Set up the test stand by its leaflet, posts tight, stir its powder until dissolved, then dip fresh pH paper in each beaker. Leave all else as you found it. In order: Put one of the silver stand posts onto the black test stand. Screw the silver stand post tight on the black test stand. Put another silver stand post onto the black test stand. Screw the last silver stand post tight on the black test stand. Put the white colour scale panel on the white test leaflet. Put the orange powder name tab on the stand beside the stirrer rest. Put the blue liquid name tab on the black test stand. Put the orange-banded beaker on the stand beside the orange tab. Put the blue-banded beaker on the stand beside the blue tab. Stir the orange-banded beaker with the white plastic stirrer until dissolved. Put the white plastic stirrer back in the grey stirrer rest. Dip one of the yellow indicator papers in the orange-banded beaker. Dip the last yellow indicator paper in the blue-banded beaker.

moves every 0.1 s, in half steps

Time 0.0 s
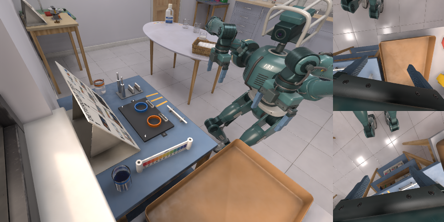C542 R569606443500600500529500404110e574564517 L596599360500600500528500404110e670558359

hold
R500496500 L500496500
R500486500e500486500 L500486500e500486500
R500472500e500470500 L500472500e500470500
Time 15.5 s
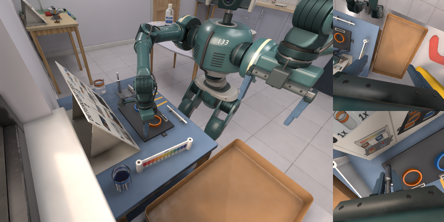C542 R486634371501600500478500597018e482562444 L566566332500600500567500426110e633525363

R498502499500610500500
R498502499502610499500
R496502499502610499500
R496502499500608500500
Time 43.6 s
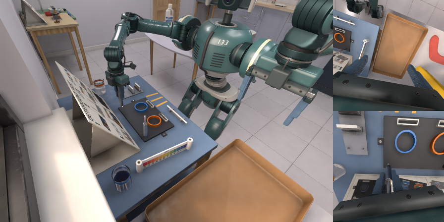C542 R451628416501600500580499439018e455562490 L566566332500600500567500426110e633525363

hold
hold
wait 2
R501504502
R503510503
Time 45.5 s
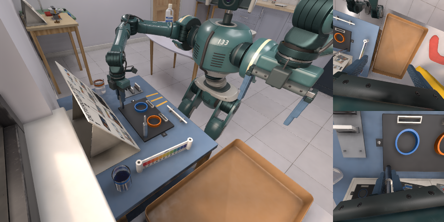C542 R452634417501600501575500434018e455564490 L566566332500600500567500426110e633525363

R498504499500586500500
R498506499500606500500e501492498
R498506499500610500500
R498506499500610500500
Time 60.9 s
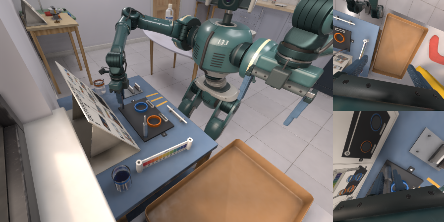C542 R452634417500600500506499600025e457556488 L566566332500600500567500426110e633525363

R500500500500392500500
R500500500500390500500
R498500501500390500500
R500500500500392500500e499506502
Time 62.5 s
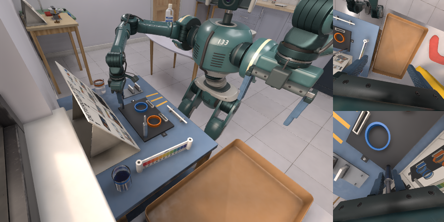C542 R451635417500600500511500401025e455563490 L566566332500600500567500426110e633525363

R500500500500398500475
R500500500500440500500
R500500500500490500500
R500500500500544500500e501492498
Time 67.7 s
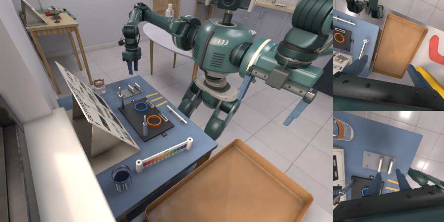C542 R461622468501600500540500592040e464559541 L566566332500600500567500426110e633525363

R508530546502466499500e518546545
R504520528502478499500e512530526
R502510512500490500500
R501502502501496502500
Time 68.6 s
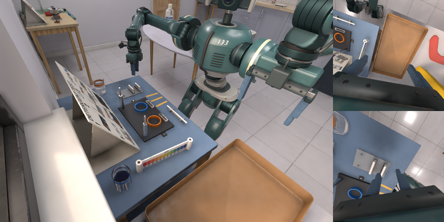C542 R462625473500600501526499597040e467565548 L566566332500600500567500426110e633525363

L516504491499500502500
L524506489499500504500e525508505
L531508486500502506500e530508508
L536510483500502506500e536514508
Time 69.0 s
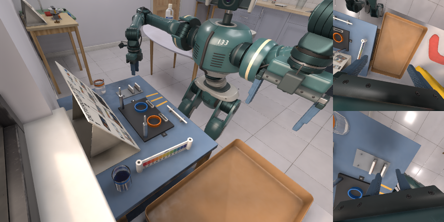C542 R462625473500600501526499597040e467565548 L572567329496600500566502425110e638527364

L540516481499502509500e540520507
L542522481499504511500e546526507
L545528482501506510500e546532507
L543534485502510512500e548540506
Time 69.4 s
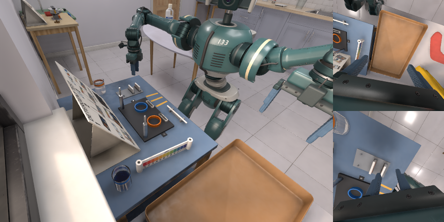C542 R462625473500600501526499597040e467565547 L581573325488599500563508423110e648533365

L538542488502512512500e547548504
L531550493502514514500e543552504
L520556496503518516500e540558502
L507560502501522518500e532564496
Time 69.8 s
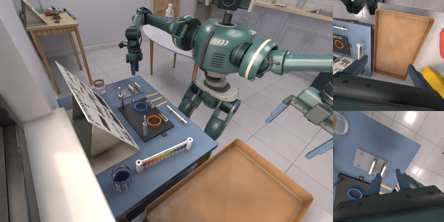C542 R462625473500600501526499597040e467565548 L587584324476597504551516416110e657545366

L492564509501526518500
L477566515503528518500
L464566519505528517500e500576479
L451562525505526515500e489584472
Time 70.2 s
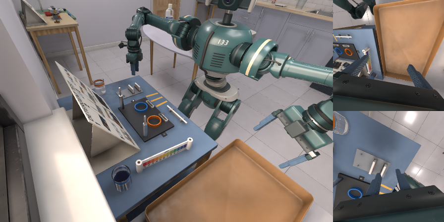C542 R462625473500600501526499597040e467565548 L581598327465593513530524408110e661561363

L439556531506524513500
Re502500499 L426550537507524508500e460572464
L419544542506524505500e445568458
L412532546504522501500e428560457
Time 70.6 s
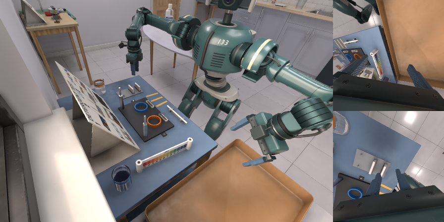C542 R462626473500600501526499597040e467566548 L564609336463590524511530405110e652577355

L413522550506516494500e416548457
L419516548506510486500e410532461
L424508544500506481500e403522465
L429500543496504480500e405506471
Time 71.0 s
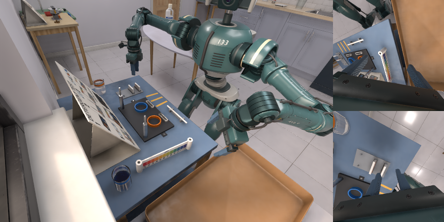C542 R462625473500600501526499597040e467566548 L547611346475593528507531405110e632585346

L435494541492502480500e405496477
L443488539488502481500e411490483
L448484535485502484500e415480489
L455482531483500484500e427478493
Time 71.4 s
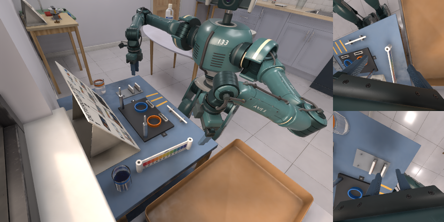C542 R462625473500600501526499597040e467566548 L534609354489598519510520402110e612583342

L462482526481500487500e432476498
L467484523482500489500e444478501
L474484518483500491500e453476502
L479486513485498492500e461480504
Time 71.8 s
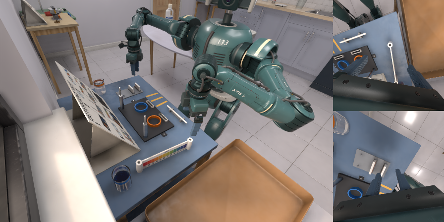C542 R462625473500600501526499597040e467566548 L528605359498600505511505401110e599578342

L484488509488498495500e468482504
Re501502502 L490492507493500496500
L495494506
L498496501498500501500
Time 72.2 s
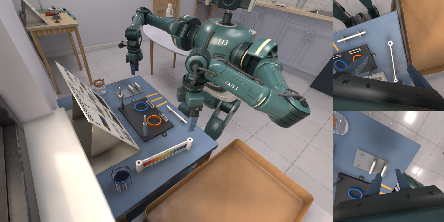C542 R462625473500600501526499597040e467565548 L526603360500600500512500401110e594574343

L500502500
hold
hold
L499510498500492500460e502496499
L498524494500482500460e510490497
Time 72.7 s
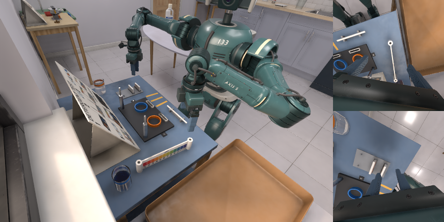C542 R462625473500600501526499597040e467566548 L526604360500600500514500401104e594574343

L496540489500472500460e513488496
L495550485501468502460e514498498
L496552487501466502460e510514499
L495548489500468500460e502516499
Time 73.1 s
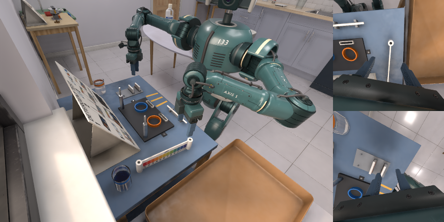C542 R462625473500600501526499597040e467565548 L525614357500600500537500407068e597574342

Re500500500 L495534491500474500468e502512499
L498520494500482500500
L499508498
hold
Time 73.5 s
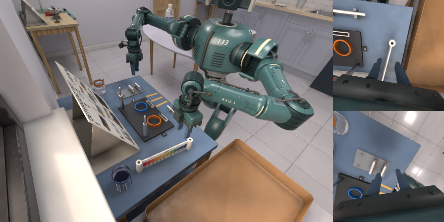C542 R462625473500600501526499597040e467565548 L524620356500600500549500413036e597576342

hold
hold
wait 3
L487508491
L469518482
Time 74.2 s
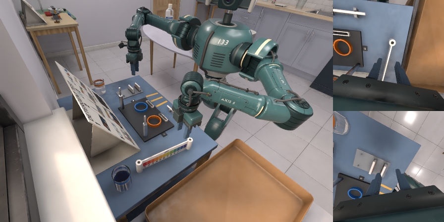C542 R462625473500600501526499597040e467565548 L523620355500600500549500413036e596576343

L452534473
L443548465
L448554466
L462550472
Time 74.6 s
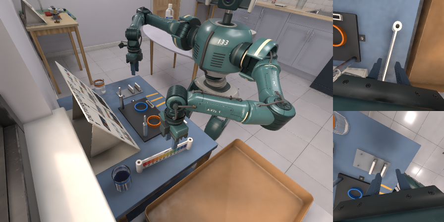C542 R462625473500600501526499597040e467565548 L512629349500600501549500413036e586580345

L481546485
L493542496
L500536500
L500528500
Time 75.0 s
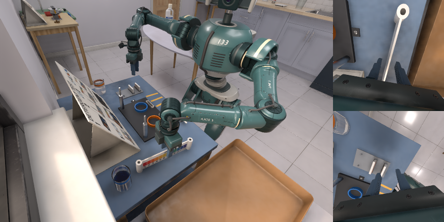C542 R462625473500600501526499597040e467565548 L509639347500600500549500413036e584584346

L500522500
L500518500
L500512500
L500508500
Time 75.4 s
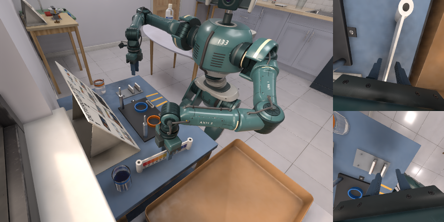C542 R462625473500600501526499597040e467565548 L509643347500600500549500413036e584586347

hold
hold
L500500500500500500464
hold
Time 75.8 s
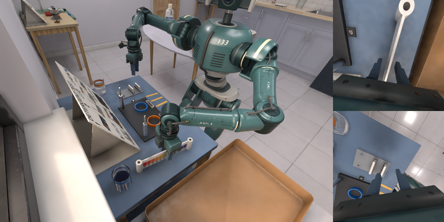C542 R462625473500600501526499597040e467565548 L509643347500600500549500413031e584586347

hold
hold
hold
hold
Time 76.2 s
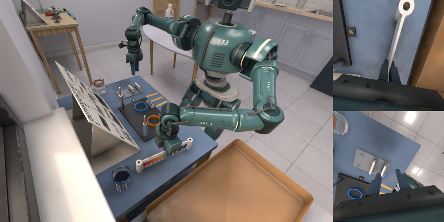C542 R462625473500600501526499597040e467565548 L509643347500600500549500413005e584586347

hold
hold
L500480500
L500460500500498500500e501476496
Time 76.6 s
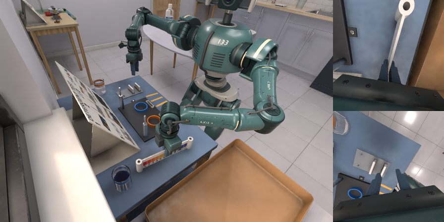C542 R462625473500600501526499597040e467565548 L509640347500600500549500413004e584586347

L496444507500488500500
L491440517500474500500
L484436530500462500500
L479434540500454500500
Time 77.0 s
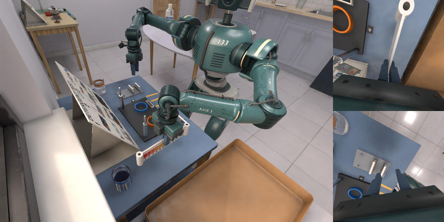C542 R462625473500600501526499597040e467565548 L507627352500600500568500426004e582580346

L475438547500452500500
L472442552500452500500
L471446555500450500500e461470516
L467448556501450502500
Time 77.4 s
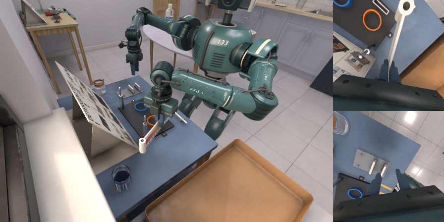C542 R462625473500600501526499597040e467565548 L501615363500600500590500456004e574574349

L463454557501450502500
L459456559500452500500
L457460557500452500500
L455466558501450502500e452466536
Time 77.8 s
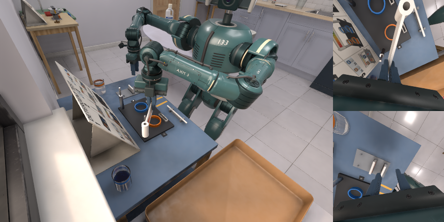C542 R462625473500600501526499597040e467565548 L492605376500600500600500492004e563569356

L451472559501450502500e452456542
L447478558500450500500e447466552
L442488556500452500500e446486556
L440496550499452502500e444488561
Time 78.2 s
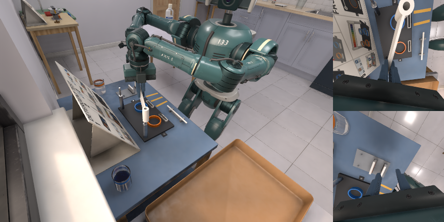C542 R462625473500600501526499597040e467565548 L479602389500600500595500530004e552562367

L443508540499452502500
L449516530501454502500
L462516518501464502500
L478512509500476500500
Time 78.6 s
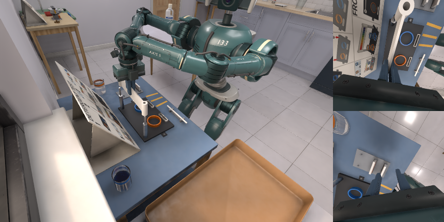C542 R462625473500600501526499597040e467566548 L470605394500600500582500557004e543562379

L490506503500488500500
hold
hold
hold
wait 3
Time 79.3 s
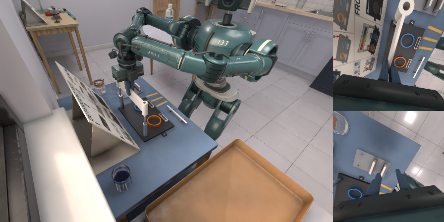C542 R462625473500600501526499597040e467566548 L469605395500600500580500560004e542563380

L500504500
L501510502
L501514502
L500514500
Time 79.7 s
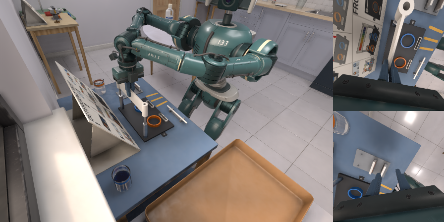C542 R462625473500600501526499597040e467566548 L469607395500600500580500560004e542564380

L500512500
L500508500
hold
hold
hold
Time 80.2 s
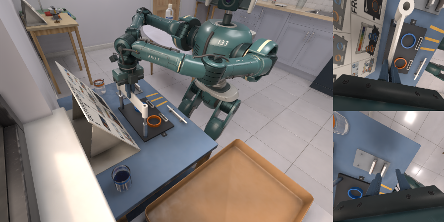C542 R462625473500600501526499597040e467566548 L469609395500600500580500560004e542565380

L500510500
L500522500
L500530500
L500532500
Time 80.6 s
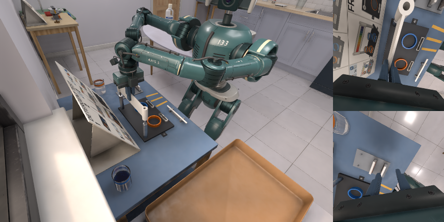C542 R462625473500600501526499597040e467566548 L469613395500600500580500560004e542567379

L500530500
L500524500
L500516500
L500510500
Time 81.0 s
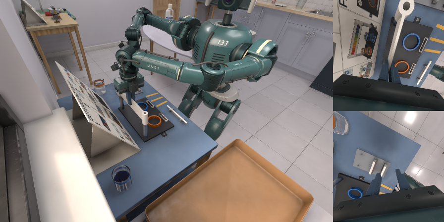C542 R462625473500600501526499597040e467566548 L469619395500600500580500560004e542570379

hold
hold
L500502500
L500506500
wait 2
L500506500500500500525
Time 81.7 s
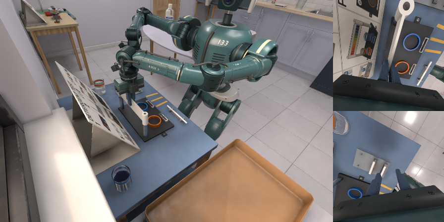C542 R462625473500600501526499597040e467566548 L469619395500600500580500560004e542571378

hold
hold
hold
hold
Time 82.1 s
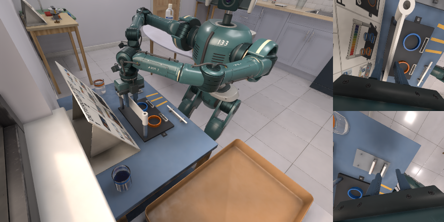C542 R462625473500600501526499597040e467566548 L469620395500600500580500560029e542571378

hold
R500500500500496500483 L500498500
R499502496500478500500 L500490500
R498506492500454500500 L500478500
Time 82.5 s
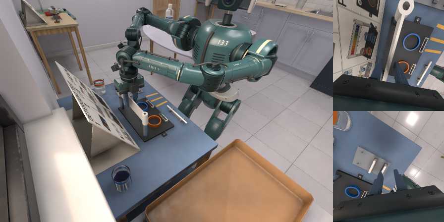C542 R462626473500600501514499599025e467566547 L469618395500600500580500560029e542571378

R494510487500430500500e492488488 L499462502
R493512483500414500500 L504450499500500500510
R492512480500408500500 L528454489500504500500
R493514477500406500500 L556464479500508500500e544482440
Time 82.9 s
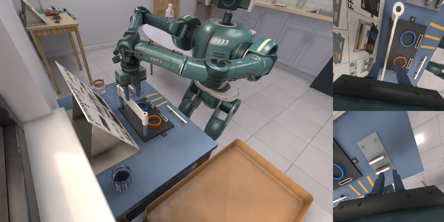C542 R460628469500600501452499587023e465564543 L473609393499600500581501558039e544566376

R493514477500406500500 L580476467500512500500e562488422
R494514479500408500500 L591486464502516499500
R492514480500408500500e489490476 L598492464502518499500
R492514480500406500500e489492478 L599498461499518498500
